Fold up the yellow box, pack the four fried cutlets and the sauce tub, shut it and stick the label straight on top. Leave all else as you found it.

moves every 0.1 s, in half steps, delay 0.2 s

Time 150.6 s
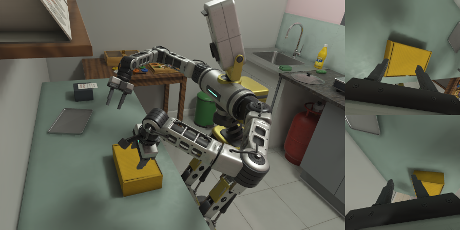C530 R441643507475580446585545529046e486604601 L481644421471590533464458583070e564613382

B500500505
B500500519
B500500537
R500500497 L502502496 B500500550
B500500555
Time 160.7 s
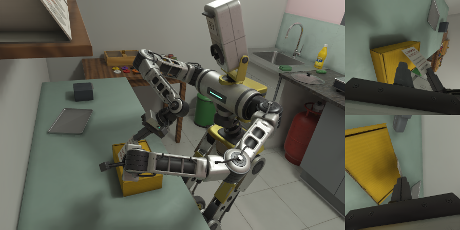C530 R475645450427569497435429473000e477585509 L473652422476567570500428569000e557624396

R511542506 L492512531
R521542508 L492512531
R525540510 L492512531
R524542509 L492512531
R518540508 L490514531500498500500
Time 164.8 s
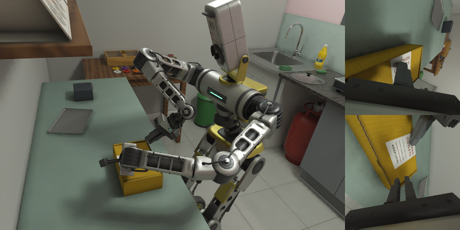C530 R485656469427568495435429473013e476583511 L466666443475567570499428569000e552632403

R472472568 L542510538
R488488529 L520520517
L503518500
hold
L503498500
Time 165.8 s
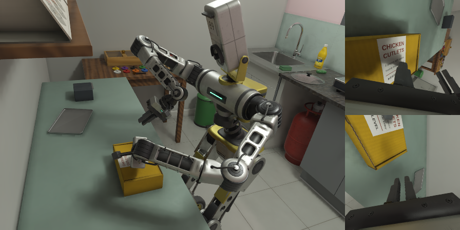C530 R476648488427568496435429473013e470577535 L476665452475567569499428569000e560635398

L504518502
hold
L500494500
L500478500
L506452492
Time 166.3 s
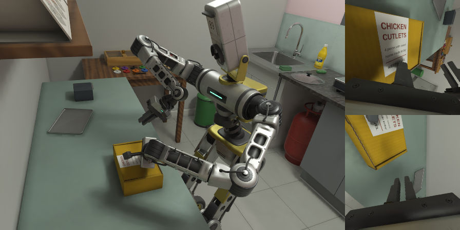C530 R476648488427568496435429473013e470577534 L483667455475567570499428569000e566636395

L517436480
L515448481
L507476493
hold
L500502500
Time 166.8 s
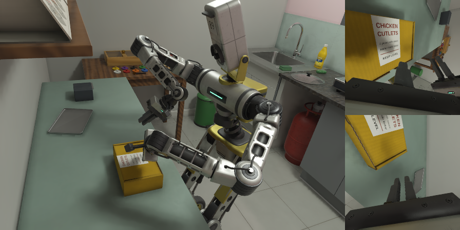C530 R476648487427568496435429473013e470577534 L486656452475567569499428569000e567631392

hold
hold
R500500500500500500538 L530488465491488502540
L562476431484474503540e594466452
L577468415480468504540
L576470417480470504514
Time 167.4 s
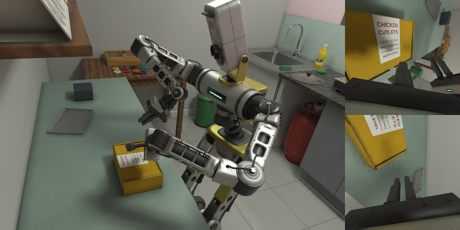C530 R476649488427569496435429473017e470577534 L488655449472569567497430571006e571630390

L574470418481470503500
L576470417481470503500
L577470415480470502500
L571472421481472503500
L543484452489482502500
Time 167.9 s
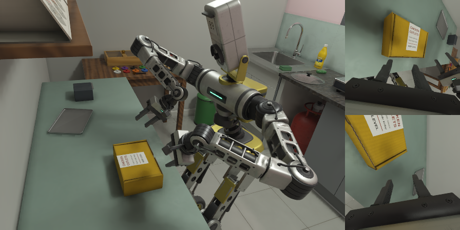C530 R476648487427568496435429473051e470577534 L509646427453578542477443579051e602620382

L515496484
hold
hold
hold
hold
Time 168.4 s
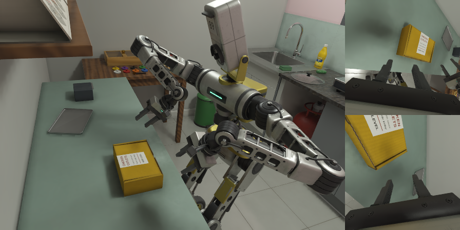C530 R476648488427568496435429473051e470577534 L519643416447580528467450580051e617616384

hold
hold
hold
hold
hold
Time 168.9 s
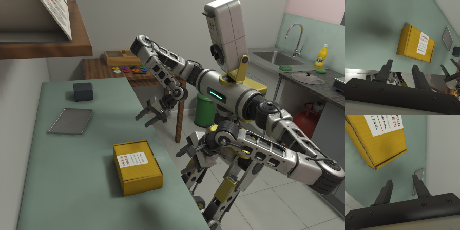C530 R476648487427568496435429473051e470577534 L519643416447580528467450580051e616616384

hold
hold
hold
hold
hold
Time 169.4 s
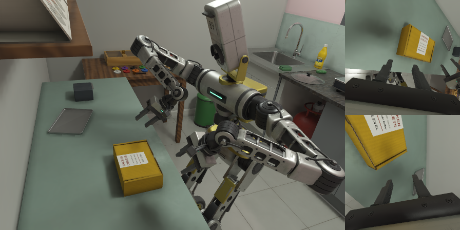C530 R476648487427568496435429473051e470577534 L519643416447580528467450580051e616616384

done
